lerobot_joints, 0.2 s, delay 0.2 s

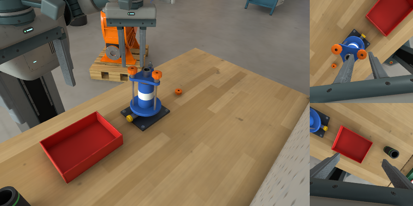R joints 124 53 -92 119 -60 102 -112, 457 -272 259, 0 0 -100, 0 -100 0, 128. L joints 111 16 -84 99 -68 98 -153, 521 -7 232, 0 0 -100, -86 -51 0, 43. Torso joints 614. Camera 797 -474 541, -28 69 -66, 91 42 5
{"right_j1.pos": 123.7, "right_j2.pos": 53.1, "right_j3.pos": -91.9, "right_j4.pos": 118.7, "right_j5.pos": -59.9, "right_j6.pos": 101.8, "right_j7.pos": -111.6, "right_grip.pos": 100, "left_j1.pos": 111.0, "left_j2.pos": 15.6, "left_j3.pos": -83.7, "left_j4.pos": 99.0, "left_j5.pos": -68.3, "left_j6.pos": 98.1, "left_j7.pos": -153.0, "left_grip.pos": 34, "t1.pos": 613.7}

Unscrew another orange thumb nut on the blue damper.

{"right_j1.pos": 123.7, "right_j2.pos": 53.2, "right_j3.pos": -91.9, "right_j4.pos": 118.7, "right_j5.pos": -59.9, "right_j6.pos": 101.8, "right_j7.pos": -111.6, "right_grip.pos": 100, "left_j1.pos": 109.2, "left_j2.pos": 15.9, "left_j3.pos": -84.2, "left_j4.pos": 100.8, "left_j5.pos": -69.8, "left_j6.pos": 96.6, "left_j7.pos": -152.5, "left_grip.pos": 34, "t1.pos": 613.8}
